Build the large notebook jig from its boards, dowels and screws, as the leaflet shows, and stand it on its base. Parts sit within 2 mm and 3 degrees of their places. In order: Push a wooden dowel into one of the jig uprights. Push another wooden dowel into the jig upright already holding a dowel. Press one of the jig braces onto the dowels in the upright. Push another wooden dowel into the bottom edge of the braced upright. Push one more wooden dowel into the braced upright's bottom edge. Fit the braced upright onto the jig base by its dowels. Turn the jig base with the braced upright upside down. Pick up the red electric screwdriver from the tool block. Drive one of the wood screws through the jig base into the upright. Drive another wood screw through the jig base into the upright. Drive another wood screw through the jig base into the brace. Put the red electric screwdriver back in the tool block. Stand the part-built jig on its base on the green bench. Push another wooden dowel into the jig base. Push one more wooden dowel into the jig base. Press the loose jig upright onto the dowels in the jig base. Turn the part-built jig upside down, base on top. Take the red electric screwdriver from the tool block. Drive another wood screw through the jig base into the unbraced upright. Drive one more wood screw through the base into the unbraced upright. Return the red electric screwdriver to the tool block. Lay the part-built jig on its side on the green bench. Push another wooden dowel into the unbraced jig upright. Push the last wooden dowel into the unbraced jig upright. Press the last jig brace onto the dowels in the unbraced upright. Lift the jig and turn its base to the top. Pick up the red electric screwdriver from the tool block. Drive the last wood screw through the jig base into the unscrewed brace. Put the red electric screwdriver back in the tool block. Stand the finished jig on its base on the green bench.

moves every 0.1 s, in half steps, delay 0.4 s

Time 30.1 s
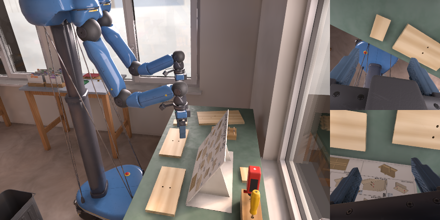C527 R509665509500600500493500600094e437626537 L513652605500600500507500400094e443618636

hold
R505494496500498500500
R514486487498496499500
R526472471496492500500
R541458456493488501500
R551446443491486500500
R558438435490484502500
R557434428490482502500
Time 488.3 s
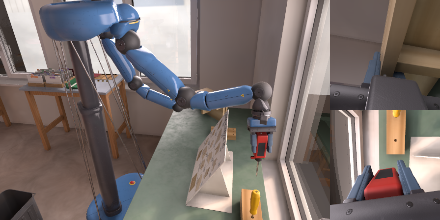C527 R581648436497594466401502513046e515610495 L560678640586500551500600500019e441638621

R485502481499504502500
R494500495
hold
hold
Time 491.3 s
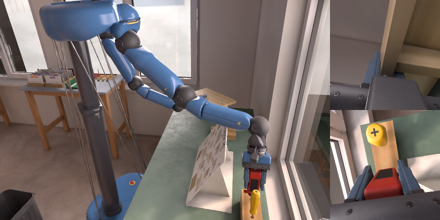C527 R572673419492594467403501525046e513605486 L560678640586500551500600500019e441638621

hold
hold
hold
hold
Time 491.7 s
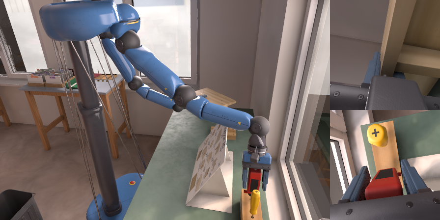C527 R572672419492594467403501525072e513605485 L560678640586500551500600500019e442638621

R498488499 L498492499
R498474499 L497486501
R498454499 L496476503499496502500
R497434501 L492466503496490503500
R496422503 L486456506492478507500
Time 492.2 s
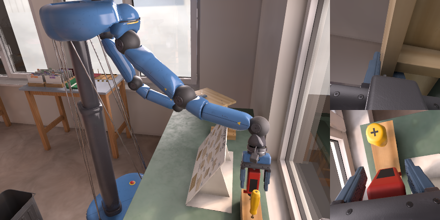C527 R572672419492594467403501525072e513606486 L560678640586501551499600500019e441638621

R498422508501500498491 L479454510485468512500
R507434526502498496500 L476454512477460518500
R516450548503496495500 L476458517471456521500
R523470574504496493500 L479464519464458522500
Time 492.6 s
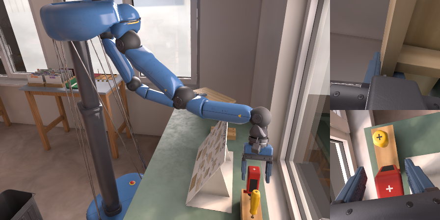C527 R572659419492594467403501525072e512607486 L559674641580511559491599495019e438639621

R530486596505494491500 L480472521460458520500
R531494606507496490500 L484478523457460518500
R530496609508498488500 L486484522452464518500
R527498610511500488500 L489488521449466517500
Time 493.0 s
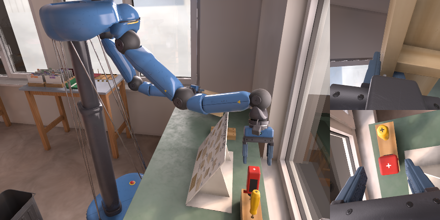C527 R575647430497595468403505522063e512611491 L553668644552542574475591466019e445636618

R527500610513504488500 L489492521448468514500
R527502610513508488500 L490494520445468510500
R524504611513512488500 L488498519444468508500
R524504611514516487500 L486500515442470504500
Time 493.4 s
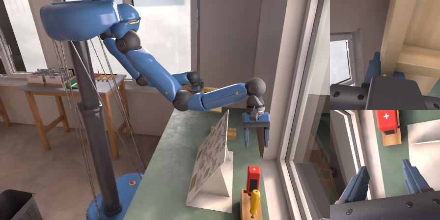C527 R583647454506596474403512521063e511618502 L550667648520576562475565429019e458628621

R524506611515518488500 L481500511441470501500
R524508611517520489500 L475500505440470499500
R521510612519524489500 L470500502439468496500
R520510611519526489500 L466502501440466494500
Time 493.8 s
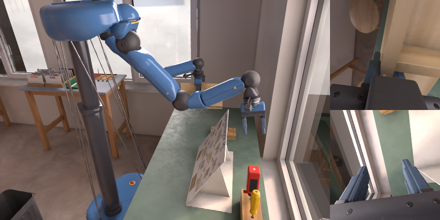C527 R589648479513598482407518531063e511622512 L547669652502597525490525404019e466622632

R520510611520524492500 L464504500442466491500
R517510612521522495500 L465510502442466486500
R514508613520520497500 L466516510442464482500
R507508614520516501500 L472526519441464479500
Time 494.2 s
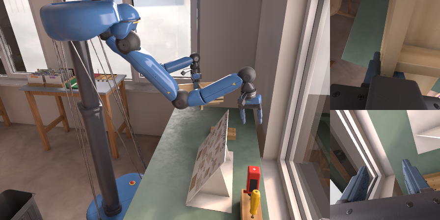C527 R594650505519598492415520549063e510624521 L541671652503598480513480403019e462624643

R503506614520512506500 L479534528443466475500
R498504614518506509500 L488538537447470473500
R493500615516500513500 L495538540453472474500
R487498614515496519500 L501526534465480480500
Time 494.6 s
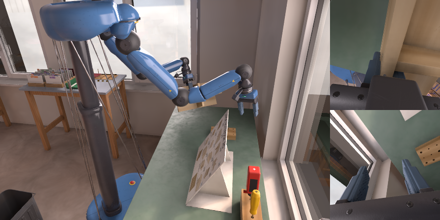C527 R598653530520598504424513564063e511624530 L535677654524580445531440426019e449631650

R480498613514492521500 L500514522479488485500
R473496610512490520500 L499502511488494489500
R468494607511490522500
R462492606509492522500
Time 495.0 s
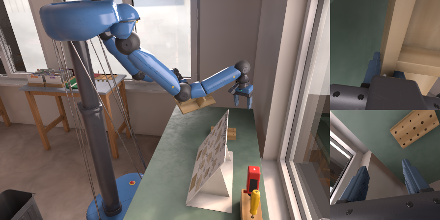C527 R596654557509598515425497566063e515620538 L533686661547553430531416456020e444632656

R459492607509494522500
R454492607507496522500
R452492603506498519500
R450494602505502516500
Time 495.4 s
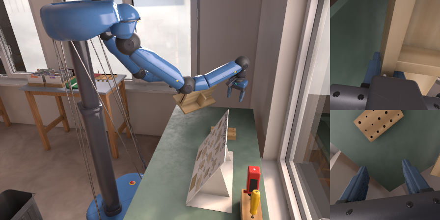C527 R590653581491597523423479560063e519614548 L534688663550550429530413460020e444631658

R446494601506506514500
R443496599505512512500
R441498598503514511500
R437498596504516509500
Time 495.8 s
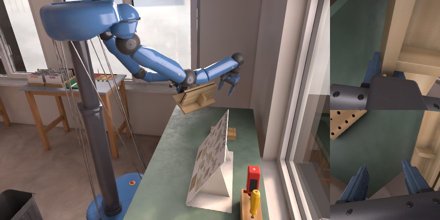C527 R580652605476594526426465558063e520609559 L534688663550550429530413460020e444631658

R438498592505520507500
R439500584504520506500
R445500573502518505500
R458500551503514504500
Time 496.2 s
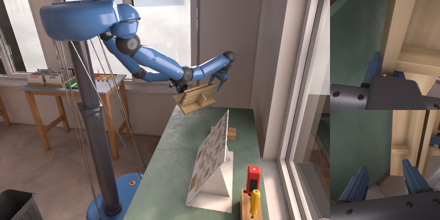C527 R567652628472590532436457564063e515609568 L534688663550550429530413460020e444631658

R474500529504510502500
R486498513
hold
R497496496500500500500
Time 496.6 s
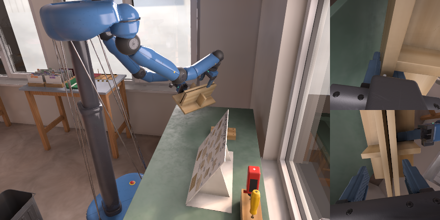C527 R555653644472589537447454571063e508612574 L534688663550550429530413460020e444631658

hold
R498498499
R498504499502500501500
R496512500503500504500
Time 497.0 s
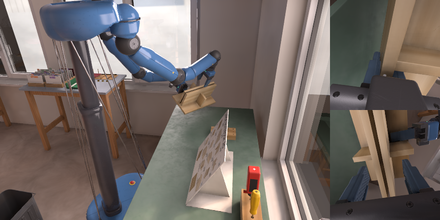C527 R554653646473588538449453572063e507613574 L534688663550550429530413460020e444631658

R495522502503500504500
R495530504504500505500
R490536506
R487538512503502504500
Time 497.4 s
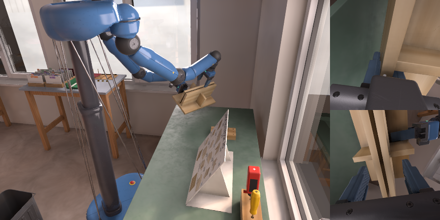C527 R554655646472588539450452572063e508613574 L534688663550550429530413460020e444631658

R486534513
R487528512
R489520508
R491510504
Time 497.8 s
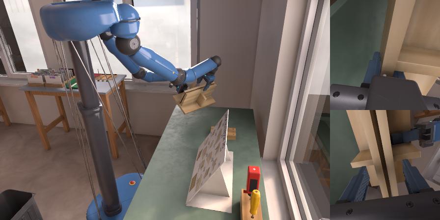C527 R552663648469586541452449571063e508613574 L534688663550550429530413460020e444631658

R496502503
hold
hold
R497498496500500500460
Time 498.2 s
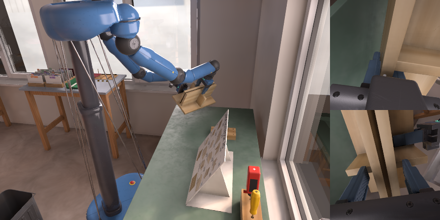C527 R551668650469586541452448571063e507612576 L534688663550550429530413460020e444631658

R497498496500500500460
R496498498500500500460
R496496498501500498460
R496496498501500498460
R496498498500500500462
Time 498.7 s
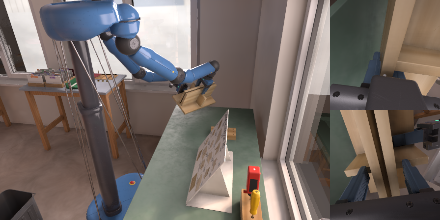C527 R551668651469586541452448571059e507612576 L534688663550550429530413460020e444631658

hold
R498496499
hold
hold
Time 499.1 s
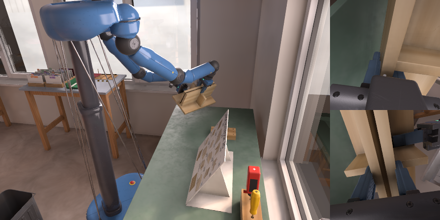C527 R550668651469586541452448571038e507613575 L534688663550550429530413460020e444631658

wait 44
R496496495
R496494495
hold
R496496498500498500500
hold
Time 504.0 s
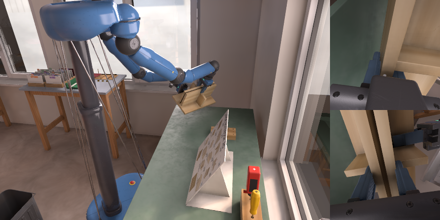C527 R550668651469586541452448571038e507613575 L534688663550550429529413460020e444631658

hold
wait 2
L498494499497500496519
hold
hold
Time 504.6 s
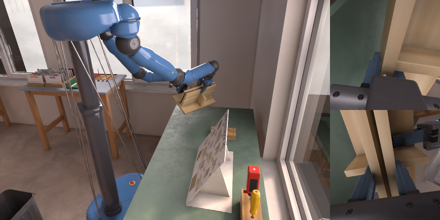C527 R550668651469586541452449571038e506613575 L534688663551549429529413460020e444631658

hold
L495500497497498496500
L495500497
hold
hold
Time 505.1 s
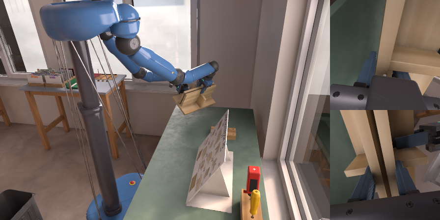C527 R550670650470587540451450572038e506613576 L534687663551549429528413461039e444631658

hold
hold
hold
hold
L496496495
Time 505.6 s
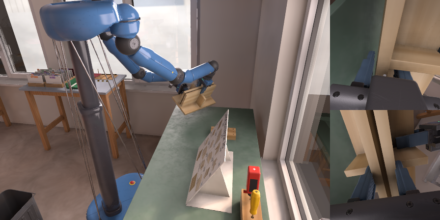C527 R550669650470587540451450572038e506613576 L534687663552547429528412462039e444631658

hold
hold
hold
hold
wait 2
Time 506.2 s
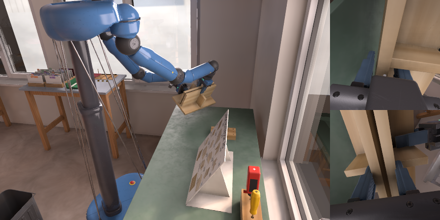C527 R550669650470587540451450572038e506613576 L533687662552547429528412461039e443632658

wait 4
R504490493499506502500 L494494504
R509490487495516502500 L489488512
R518490478491528500500 L479482523
R525490468487538500500 L473476531
R530490459482546500500 L469470538502502501500
R531492457479550501500 L467468542507502504500
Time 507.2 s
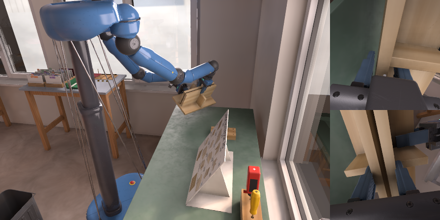C527 R551669650471588538454452575038e506613575 L533687663552547429528412462039e443632658

R531494457478550500500 L470468541517502506500
R532492456478550500500 L474470538529504510500
R533492456479550498500 L477472536543506513500
R532494456479548498500 L481472533553506516500
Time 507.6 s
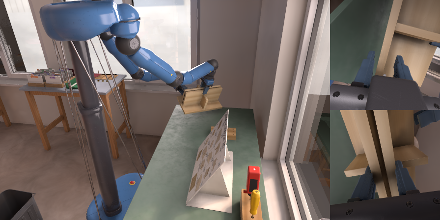C527 R557669642485593532480465592038e504617573 L527681671551549429528413460039e439632660

R529502456479546498500 L483472534557506520500
R524510461480542499500 L484472537559508521500
R519520472485532499500 L484470537560508519500
R510526480491520500500 L484468537558508518500
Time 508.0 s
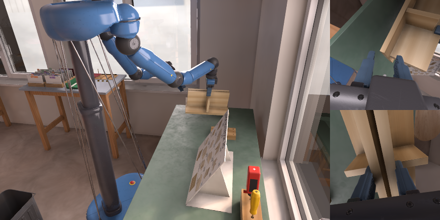C527 R565670633496599517519484597038e505616573 L522675680544570444534429438039e437634658

R503524490496510498500 L485468535554506518500
R499520497 L485470530545504516500
R497514501 L486478522532504512500
R496508500 L491486513521504506500
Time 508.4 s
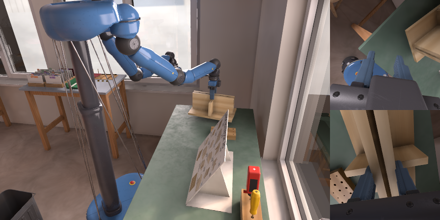C527 R571676625500600502547498588038e508613574 L519669688529593480538469413039e440635653

R497502501 L495492506
R497500501 L497498501504500502500
R496500498
R496500498
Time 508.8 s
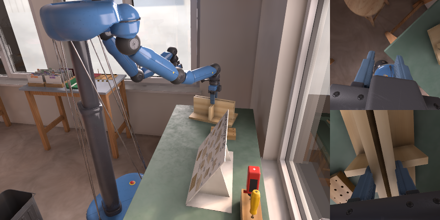C527 R571682625501600502549498587038e508612575 L516664694518598508536501407039e442635650

hold
hold
hold
hold
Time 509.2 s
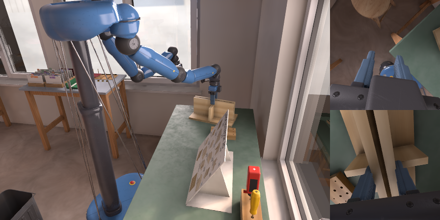C527 R571682625501600501549499587038e509611575 L516663695517598511536504407039e442635650

R498498499500500500500
hold
hold
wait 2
R497496496501500498519
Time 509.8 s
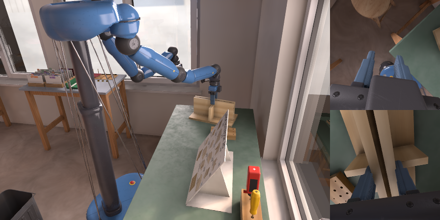C527 R571682625500600500549500587038e509610576 L516663695517598511536504407039e442635650

hold
hold
R498498499
L498498499
hold
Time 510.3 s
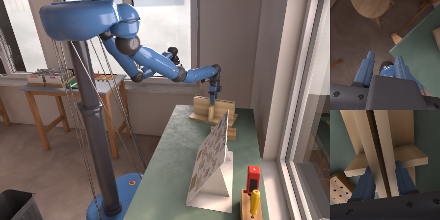C527 R571682625500600500549500587038e509610576 L516663695517598511536504407039e442635650

hold
hold
hold
hold
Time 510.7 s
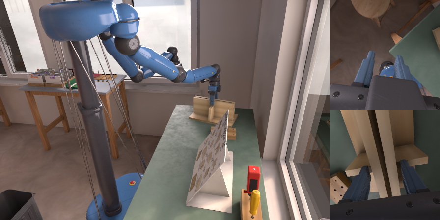C527 R571682625501600501549499587057e509611575 L516663695517598511536504407039e442635650

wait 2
R502500501502500501500
hold
R500500500
hold
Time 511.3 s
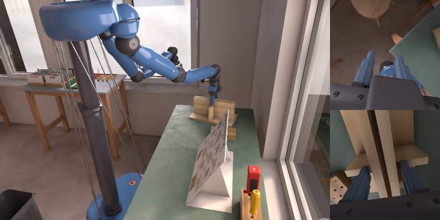C527 R571682625501600501549499587057e509611575 L516663695517598511536504407039e442635650

hold
R498492499
R498484499
R498470499
R497456496
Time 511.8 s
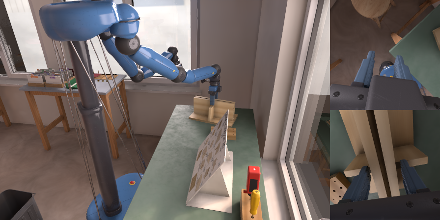C527 R571682625501600501549498587057e509611575 L516663695517598511536504407039e442635650

R492444494504500497500
R488438489506500492500
R478438482509500487500
R468438475514500482500
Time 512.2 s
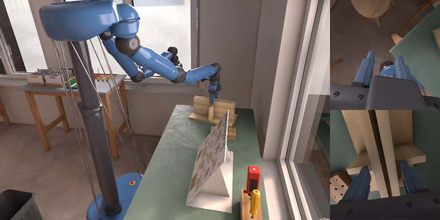C527 R571677625501600502549498587057e508612574 L516663695517598511536504407039e442635650

R464442473514500482500
R466450474514500482500
R476466481511500488500
R486480488506500492500
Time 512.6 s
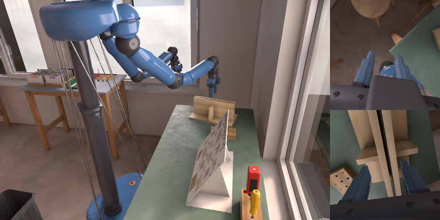C527 R567664622509599508548489587057e499624568 L516663695517598511536504407039e442635650

R494490495
hold
hold
hold
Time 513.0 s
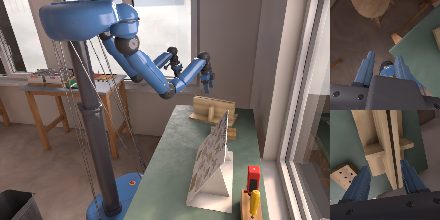C527 R561654617520596517546475585057e492631562 L516663695517598511536504407039e442635650

hold
hold
hold
hold
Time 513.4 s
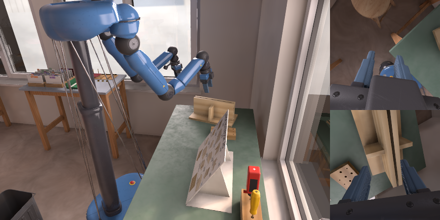C527 R561654617521596517546475585057e492631562 L516663695517598511536504407039e442635650

hold
hold
hold
hold
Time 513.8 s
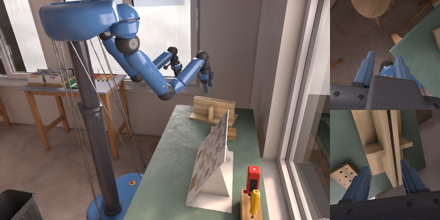C527 R561654616521596517546475585057e492631562 L516663695517598511536504407039e442635650

hold
hold
hold
hold
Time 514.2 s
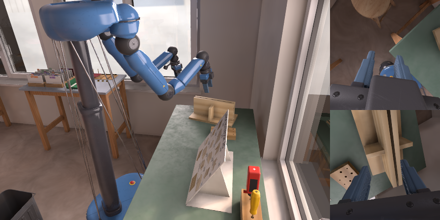C527 R561654616521596517546475585057e492631562 L516663695517598511536504407039e442635650

done
